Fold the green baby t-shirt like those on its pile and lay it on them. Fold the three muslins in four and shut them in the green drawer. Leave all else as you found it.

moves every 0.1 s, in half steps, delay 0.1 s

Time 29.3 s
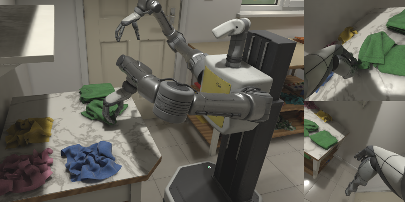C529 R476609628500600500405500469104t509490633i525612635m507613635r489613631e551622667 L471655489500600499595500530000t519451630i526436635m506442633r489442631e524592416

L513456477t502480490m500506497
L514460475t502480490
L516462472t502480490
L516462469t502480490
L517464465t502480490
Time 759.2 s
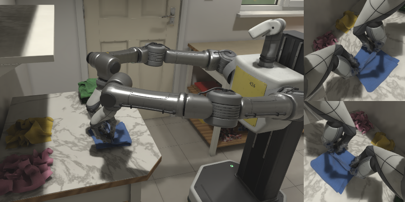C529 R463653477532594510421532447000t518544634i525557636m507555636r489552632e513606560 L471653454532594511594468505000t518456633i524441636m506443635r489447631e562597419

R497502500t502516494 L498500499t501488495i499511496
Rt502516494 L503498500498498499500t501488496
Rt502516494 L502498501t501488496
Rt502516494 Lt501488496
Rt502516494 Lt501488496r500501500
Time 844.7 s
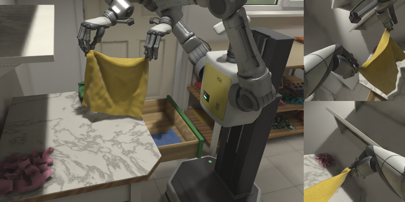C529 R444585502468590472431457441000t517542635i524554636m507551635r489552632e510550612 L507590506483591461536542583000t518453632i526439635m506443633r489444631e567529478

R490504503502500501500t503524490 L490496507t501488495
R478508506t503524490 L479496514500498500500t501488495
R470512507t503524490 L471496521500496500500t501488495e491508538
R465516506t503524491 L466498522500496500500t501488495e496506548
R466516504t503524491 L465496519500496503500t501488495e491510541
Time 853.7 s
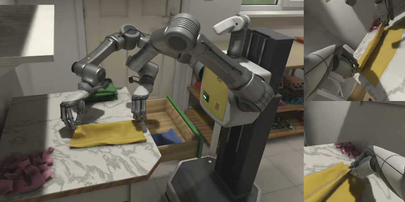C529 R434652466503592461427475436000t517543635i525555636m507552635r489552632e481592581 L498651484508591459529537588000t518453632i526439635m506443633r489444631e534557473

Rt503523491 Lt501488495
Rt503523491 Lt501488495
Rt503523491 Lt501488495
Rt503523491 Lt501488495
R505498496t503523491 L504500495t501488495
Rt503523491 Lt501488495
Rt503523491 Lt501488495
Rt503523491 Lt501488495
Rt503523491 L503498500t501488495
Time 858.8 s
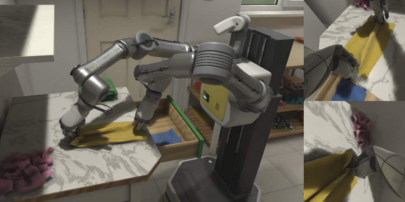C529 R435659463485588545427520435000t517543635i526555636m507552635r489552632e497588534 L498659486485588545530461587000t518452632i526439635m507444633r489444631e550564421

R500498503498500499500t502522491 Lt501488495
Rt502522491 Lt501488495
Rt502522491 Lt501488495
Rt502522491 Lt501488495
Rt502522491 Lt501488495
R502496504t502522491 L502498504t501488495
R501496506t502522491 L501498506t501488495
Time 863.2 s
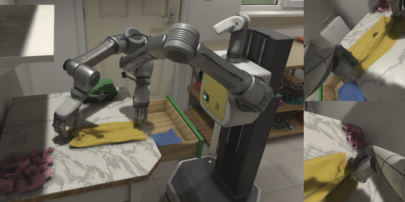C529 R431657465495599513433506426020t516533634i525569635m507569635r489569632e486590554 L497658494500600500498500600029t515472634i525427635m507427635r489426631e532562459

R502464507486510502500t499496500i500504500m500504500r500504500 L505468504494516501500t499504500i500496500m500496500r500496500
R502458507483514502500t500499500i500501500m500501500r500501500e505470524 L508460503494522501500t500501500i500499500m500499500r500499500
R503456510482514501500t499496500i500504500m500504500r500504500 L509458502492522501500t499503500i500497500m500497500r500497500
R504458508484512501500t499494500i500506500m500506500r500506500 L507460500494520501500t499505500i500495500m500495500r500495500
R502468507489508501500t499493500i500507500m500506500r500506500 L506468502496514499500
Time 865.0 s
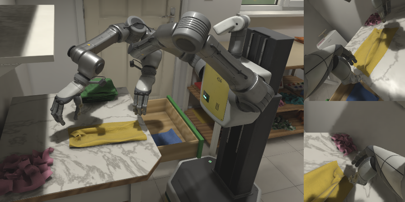C529 R431644466494600495424493436039t514523634i525579635m507578635r489579632e487579563 L498646494499600493520507598045t514479634i525419635m507419635r489418631e539553459

R500498507
R498496516 L498498499500498500500
R493492532500504500500 L495498496500494500500t500502500i500498500m500499500r500499500
R488486546499506502500 L490500493500492500500t500501500i500499500r500500499
R483484558499506502500 L486500489500490500500t500503500i500497500m500497500r500497500
R480484565499506502500 L481498485500490500500t500501500i500499500m500499500r500499500
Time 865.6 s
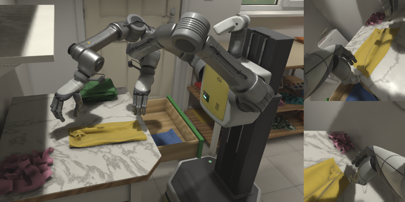C529 R428642473494600495422492438039t514523634i525579635m507578635r489579632e487577571 L497646493499600493516507598047t513481634i525418635m507418636r489418631e538554459

R481484568499508502500 L477498485502488501500t499503500i500497500m500497500r500496500
R482484567499508502500e503484542 L476500482502488501500t500501500i500499500m500499500r500499500
R481482564500508503500e504488541 L473500479502488501500t499504500i500496500m500496500r500496500
R481484564500508503500e503494542 L471498478500488500500t500501500i500499500m500499500r500499500
R485486566499506502500e502496547 L467498474501488498500t499504500i500497500m500497500r500497500
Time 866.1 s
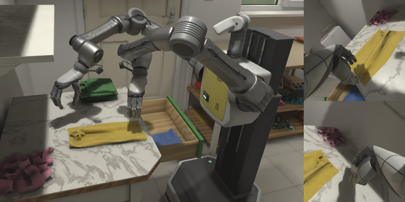C529 R423639489492599494419490443039t514523634i525579635m507578635r489579632e488573582 L491646490500600494507506600052t513483634i525415635m507415636r489414631e536556458

R485484569499506502500e504496551 L462500471503486500500t500501500i500499500m500499500r500499500
R488484574499506502500 L452502464502484501500t499504500i500496500m500496500r500496500
R492484580500506503500 L443504456500484503500t500501500i500499500m500499500r500499500
R496484585499506504500 L436508451502484501500t499504500i500496500m500496500r500496500e478532496
R498486582498504503500 L436508451503484502500t500501500i500499500m500499500r500499500
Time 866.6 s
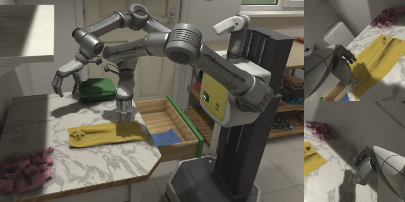C529 R419636508489599493416487447039t514523634i525579635m507578635r489579632e490570598 L479647481501600495493505600060t512487635i525411635m507411636r489410631e533562455

R501486574498504503500 L440510454503484502500t499504499i500496500m500496500r500496500
R501490564500506503500 L446512459500484503500t500502499i500498500m500498500r500498500
R503492545500506503500 L461512465500486503500t499505500i500495500m500495500r500495500
R503494530499504502500 L475514476500486503500t500501500i500499500m500499500r500499500
R505494514499502502500 L488518486t500503500i500497500m500497500r500497500
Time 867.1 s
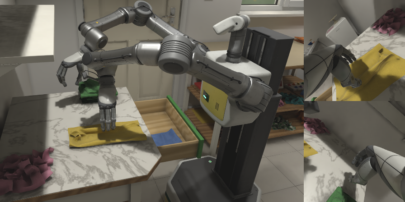C529 R418633526485599492414483452039t514523634i525579635m507578635r489579632e496569614 L463650470501600498478503598070t512492634i525406635m507406636r488405631e527572455

L498524493t500500499i500501500m499500500r501500500
L504526495t500501500i499500500r501500500
L505524496t500498500i500502500m500502500r500502500
L504520495t500496501m500501500r499503500
L504516495t501492500i500503500m500502500r499505500
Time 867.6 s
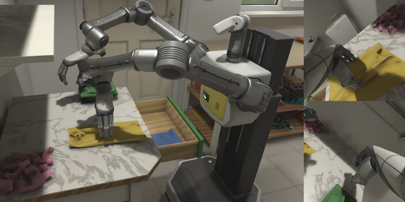C529 R419633528485598492414483453039t514523634i525579635m507578635r489579632e496569614 L462656468501600498476503597071t512493634i524406635m506406636r489405631e525575454

L504514495t500498500m500503500r500502500
L505512494t500498500i500502500m500502500r500504500
L505508494t500490499i500507500m500505499r500505500
L505504494t501482498i500511499m500506499r500505500
L504502495t501480497i499512499m500507499r500505500
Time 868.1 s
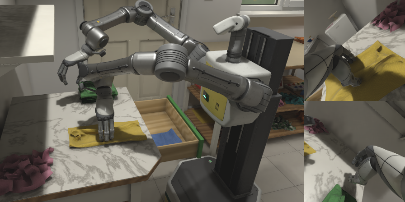C529 R418633528485598492414483453039t514523634i525579635m507578635r489579632e496569614 L463660467501600498476503597060t513486634i525410635m506409635r488411631e525577453

Lt500489498i500509499m500507499r500506500
Lt499497500m500506500r500508500
Lt498502501i500501500
Lt498508502i500496501m500499501r500499500
Lt497514502i500491501m500494501r500493500
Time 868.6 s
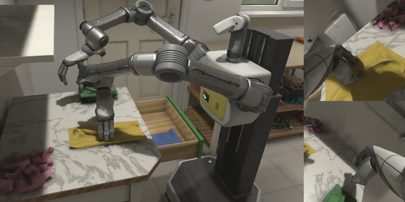C529 R418633528485598492414483453039t514523634i525579635m507578635r489579632e496569614 L463660467501600498476503597032t515470632i524423634m506419634r488421631e525577453

Lt498514501i501491501m500493501r500491500
hold
Li500497500
hold
hold
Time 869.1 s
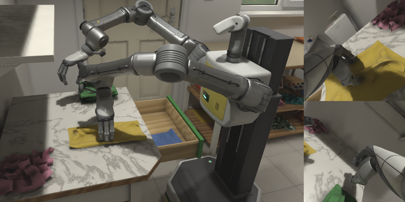C529 R419633528485598492414483453039t514523634i525579635m507578635r489579632e496569614 L463660467501600498476503597057t513485634i525413635m506413636r488412631e525577453

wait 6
R501496498 L502500497
L502502497
L501504498
R504498498 L503506500
L503508500
L501506498500498500500
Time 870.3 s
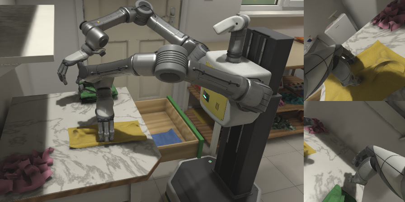C529 R418632528485598492414483453039t514523634i525579635m507578635r489579632e496569614 L463661467500600498476502597056t513485634i525413635m506413636r488412631e525577453

Lt500501500
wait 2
Lm500501500
hold
Lt500501501
hold
L503506500t500502501i500499500m501499500r500499500
L503506500500500500500t499504500i500498500m500498499r500498500
L502506501t499504500i500499500m500498500r500499500
L502504504t499507500i500496500m500496500r500496500
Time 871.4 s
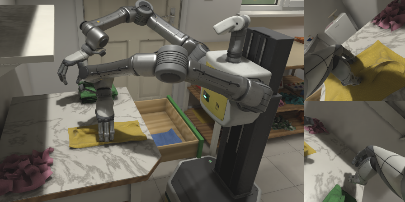C529 R419633528485598492414483453039t514523634i525579635m507578635r489579632e496569614 L463661467500600499475501597057t513485634i525412635m507412635r488411631e525578452

L502504507t499505500i500499500m500499500r500499500
L501506508t499509500i500496500m500496500r500496500
L501506506t499507500i500499500m500498500r500499500
L501504506t498510499i500496500m500495500r500496500
L501506506i500499500m500498500r500498500
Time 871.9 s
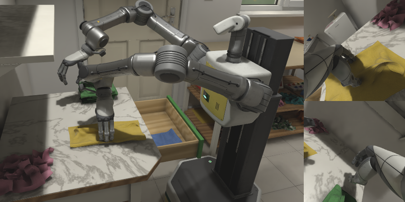C529 R419632528485598492414483453039t514523634i525579635m507578635r489579632e496569614 L462661468500600499475501597066t512490634i525408635m507408635r488408631e524578453

L501506506t498510499i500496500m500494500r500495500
L501506506r500497500
L501506506t499509500i500493500m500492501r500495500
L502506507t499506500i500495500r500498500
L502506507t499510499i500492500m500490501r500495500
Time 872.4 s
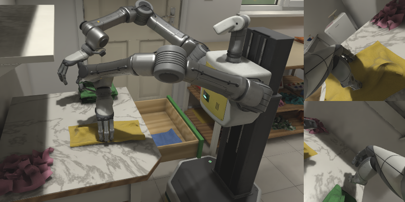C529 R419632528485598492414483453039t514523634i525579635m507578635r489579632e496569614 L462661469500600499475501597079t511497634i525403636m507402635r488402631e524578455

L501506508i500493499m500491500
Lt498513498i500491499m499488500r500494500
L501506506i500498500r500497500
Lt498514497i500498500m499488499r500495500
L500504503t499508498m500490499
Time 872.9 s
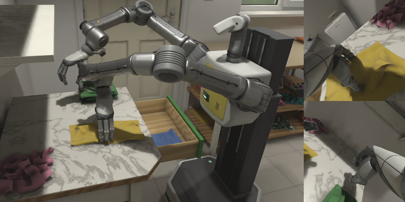C529 R418633528485598492414483453039t514523634i525579635m507578635r489579632e496569614 L462661471501600498475502597101t509509633i525393635m506392635r488395631e523579456

Lt499504499i500499500
L503504500t500498501i500502501
Lt501488503i500505501m500504501r500504500
Lt501481504i500508501m500508501
Lt501476504i499512501m500510501
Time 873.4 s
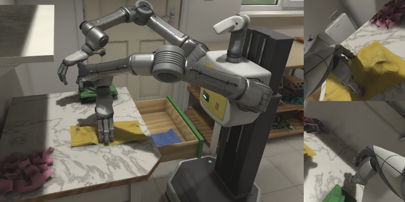C529 R418632528485598492414483453039t514523634i525579635m507578635r489579632e496569614 L461661472501600498475503597104t508512632i525393635m506385634r488393631e523579457

Lt500480503
Lt500488501i500505501r500502500
L502508497500500500500t499495500i501500500r500503500
Lt499499499i500498499
Lt499501499i500497499r500502500
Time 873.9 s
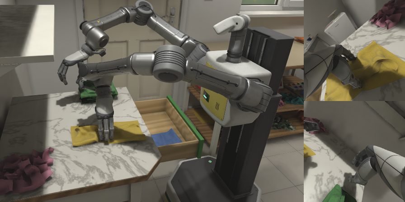C529 R419632528485598492414483453039t514523634i525579635m507578635r489579632e496569614 L461661472500600499475501597081t511496635i524403637m506394635r488398631e523579456

Lt499501499r500502500
L501506498i500499500m500501500r500503500
L501502498r500503500
L503496500
L503488500t500501500r500502500
L503480500
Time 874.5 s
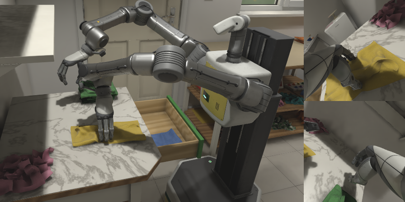C529 R418633527485599492414483452039t514523634i525579635m507578635r489579632e496569614 L461661472501600499475501597084t511498634i524401636m506396635r488402631e523579456

L503476500500502500500
L504474498500506500500t500501500i501499500r500498500
L504474498497512500500t500502500i501497500r500495500
L504474498497520500500t500503500i500495500r500492500
L507476500496530502500t500500499i500498500m500502501r500496500
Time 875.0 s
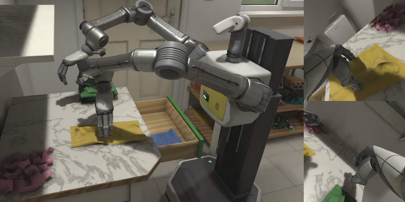C529 R418633527485598492414483453039t514523634i525579635m507578635r489579632e496569614 L462655472500600498481503598087t510500634i525399636m506396635r488400631e526574455

L510474497494534501500t500497500i500502500m500502500
L514474495494534501500t500501500i500500499m500501500
L516476495494534501500t500499500i500502500m500503500r500502500
L519476495494534501500t500496500m500501500r500504500
L522476494494534501500t500500499i500502500r500501500
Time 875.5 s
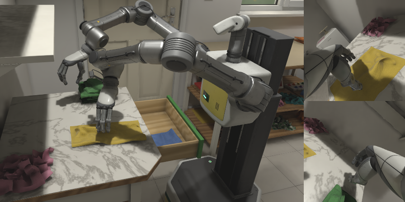C529 R418633528485599492414483453039t514523634i525579635m507578635r489579632e496569614 L464649471499600494508506599087t510501634i525398635m506398635r488398631e531566452

L523474493494534501500t500499500i500504500m500503500r500503500
L524474491494534501500t501496500i500504500m500505500r500504500
L527476491494534501500i500505500m500505500r500505500
L527478491496532502500t501495500m500504500
L524480491497526500500t500497500m500501500r500502500e531476479
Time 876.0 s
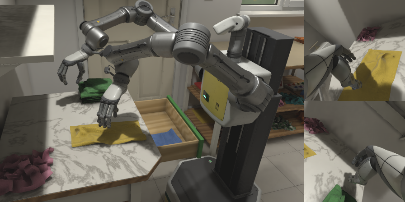C529 R418633527485599492414483452039t514523634i525579635m507578635r489579632e496569614 L469643469495599489538512592076t511495634i525404636m506403635r488403631e539558446

L518484493497520500500t500499500m500501500e523484487
Re499498492 L512490497497512500500t500497500i500502500m500501500r500501500
L507494498t500492500i500505500m500503500
Lt500499500i500501500m500501500
Li500499500
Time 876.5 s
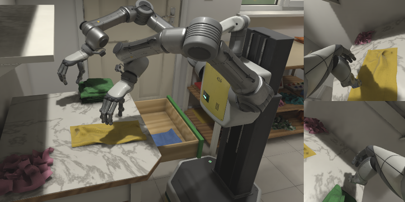C529 R418632527485598492414483452039t514523634i525579635m507578635r489579632e496568614 L473640468493599488552514584068t512490634i525407635m506406635r488405631e545553442

L503500500
Rm500501500r500501500
R508498496 L502500497500504500500t500501500
R513500493 L503500492501508498500
R522502484501500498500t500498500i500502500m500502500r500502500 L504502488501516498500
R530504477502500497500t500499500i500501500m500501500r500501500 L505504484504522498500
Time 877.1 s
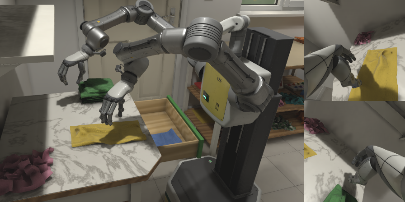C529 R419633527485598492414483453040t514523634i525579635m507579635r489580632e496568614 L473640467493599488554514583069t512491634i525407635m506406635r488405631e546553441

R537506471502500497500t499497500i500503500m500503500r500503500 L505506481504530498500
R544510466502502497500t500499500i500501500m500501500r500501500 L506508479504534498500
R548510464504502495500t499496500i500504500m500504500r500504500 L504510478502536497500
R548510464504500495500t500499500i500501500m499500500r500500499 L503510480504534495500
R545512461502500494500t499496500i500504500m500503500r500503500 L502508484505534496500
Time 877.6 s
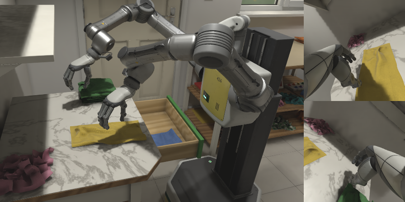C529 R429635520488599494413486453045t514520634i525582635m507582636r489582632e497564609 L473643463493599492574510566069t512491634i525407635m506406635r488405631e552555429

R545512461502500494500t500499500i500501500m500501500r500501500 L500508487505536496500
R546512460t499496500i500504500m500504500r500504500e499486459 L500510490504534498500
R547514458502500497500t500499500i501500500m500501500r500501500 L500510493504532498500
R548514454504500495500t499497500i500503500m500503500r500504500 L500508497502528497500
R552516449502500494500t500499500i500501500m500501500r500501500 L497508498502524497500
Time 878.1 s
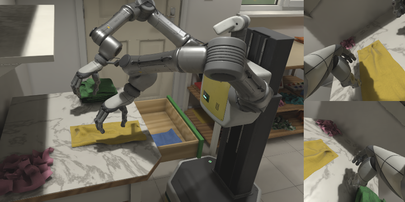C529 R440639510492600496412491453053t513516634i525586635m506586636r488586631e497560600 L473645460495600497591505541069t512491634i525407635m506406635r488405631e557560417

R554516446501502496500t499496500i500504500m500504500r500504500 L496508499501520498500
R557518443502502497500t500499500i500501500m500501500r500501500 L496508502501520498500
R558518441502500497500t499496500i500504500m500503500r500503500e503492430 L496508502501520498500e499514489
R554518443502500497500t500499500i500501500m500501500r500501500e504494432 L497508500501520498500
R547518448501500496500t499496500i500504500m500504500r500504500e502500438 L497508500501520498500
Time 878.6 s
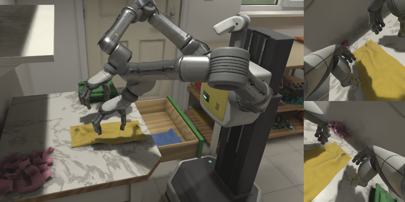C529 R454644495496600498412495453059t512513634i525589635m506589636r488589631e498557585 L472648460498600499598503522069t512491634i525407635m506406635r488405631e558564412

R541520453501502496500t500499500i500501500m500502500r500501500 L498510503501522498500
R531520463501502496500t499496500i500503500m500504500r500504500 L498512503501522498500
R523522473502500497500 L499512502501520498500
R515524484504500498500r500502500 L500514503500512497500
R508524493503502500500 L500516503
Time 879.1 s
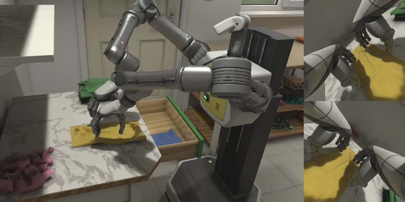C529 R463649484500600499411499453068t512509635i525592635m506593636r488594631e498558573 L471651460499600501600501502069t512491634i525407635m506406635r488405631e559569408

R504526498t500500499 L501518506
R503528500 L502520504
R503526500 L502520504
R501524498 L502518504
R503518500 L502514504
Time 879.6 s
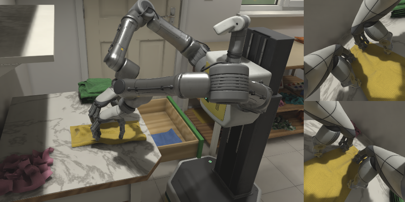C529 R464656483502600498412501453069t512508634i525593635m506594636r488594631e496561570 L471657460499600502600502499069t512491634i525407635m506406635r488405631e558572407

R502512501 L502508504
hold
hold
hold
R503504500504492505500 L502500501495498496500
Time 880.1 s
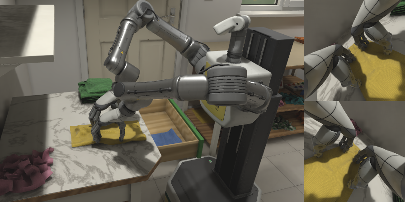C529 R464659482502600498412501453069t512508634i525593635m506594636r488594631e496562569 L471659460498600502600502499069t512491634i525407635m506406635r488405631e557573407

R502506497504482505500 L503504500497500498500
R501504498504484505500
hold
L502498501
hold
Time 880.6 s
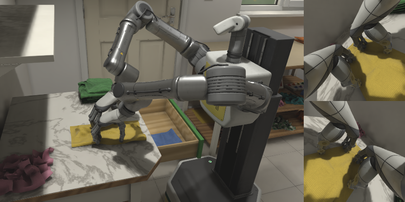C529 R464660482499600500417499445069t512508634i525593635m506594636r488594631e495563570 L471660460499600501600501499069t512491634i525407635m506406635r488405631e557573407

hold
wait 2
R502498504 L500498503
R501500506
hold
hold
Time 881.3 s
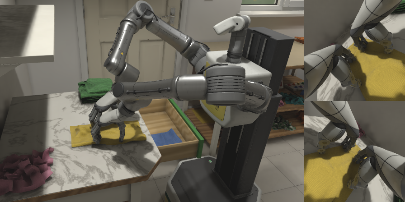C529 R464660482499600500416499445069t512508634i525593635m506594636r488594631e495563570 L471660460500600501600500499069t512491634i525407635m506406635r488405631e557573407

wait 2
R502500501 L502502501
R502504501 L502504501
R502506501 L500506503
R502506501 L502506504
R502508501 L502508501
hold
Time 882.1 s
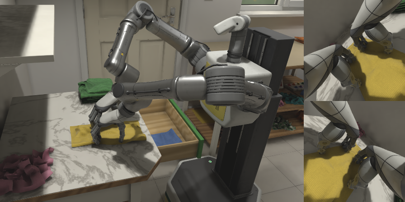C529 R464661482499600500416499445069t512508634i525593635m506594635r488594631e495563569 L471661460499600501600501499069t512491634i525407635m506406635r488405631e556574407

R502506501
Rt500500501
Lm501500501
Rt500502500i500498500m500498500r500498500 Lt500498500i500502500m501502500r500502500
R502506504t500504500m500499500r500495500 Lt500496500m500501500r500505500
R502504504t501510500i499495500m500497500r500494500 Lt501490500i500505500m500502500r500506500
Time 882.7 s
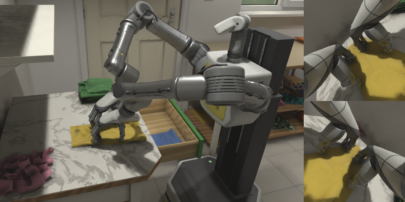C529 R464661482499600500416499445068t512508634i525593635m506593635r488594631e494564569 L471661460499600501600501499069t512492634i525407635m507407635r488406631e556574407

Rt501517499i499492500m500495500 Lt501485499i500507500m500504500r500505500
Rt501519498i499490499m500494499r500497500 Lt501484499i499508500m500505500r500503500
R500506500t501516498i500491499m500493500r500495500 Lt501484499i499509500m500507500r500504500
Rt500508499i500493499m500494500r500494500 Lt500491499i499508499m500506500r500506500
Rt499500500i500497500m500497500r500497500 Lt499497500m500506500r500507500
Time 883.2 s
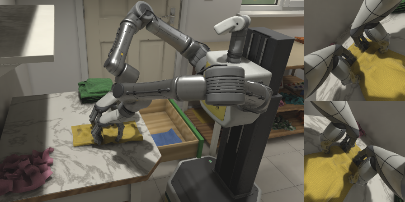C529 R464661482499600500417499445043t515526633i524584635m506587634r488587631e494564570 L470661460499600501600501499048t514476633i525414635m506412635r488413631e556574407

Rt498491502i500502501m500501501r500501500 L504506501498500499500t499501500i500505499m500505500r500507500
Rt498487502i500505501r500504500 Lt499502500i500502500r500505500
Rt498487501i500505501m500503501 Lt499503501r500504500
Rt498487500i500505500 Lt499504501
Rt498489500 L502508501t499504501
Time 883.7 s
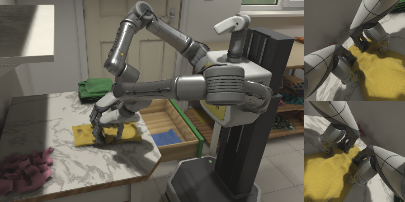C529 R464661482499600500417499445050t513519634i524585636m506586635r488587631e494564570 L471661460499600500600501499038t515473633i524420635m506419635r488423631e556574407

Rt499492500i501503500 Lr500501500
Rt500500501i501499500m501499500r500498500 L503506500
Rt500506500i500498500r500495500 Lt499505501i501499501m500500501r500499500
Rt501514499i499494500m500498500r500495500 Lt499507501i501497501m500498501r500494500
Rt502521497i499490499m500496499 Lt498509501i500496501m500497501r500492500
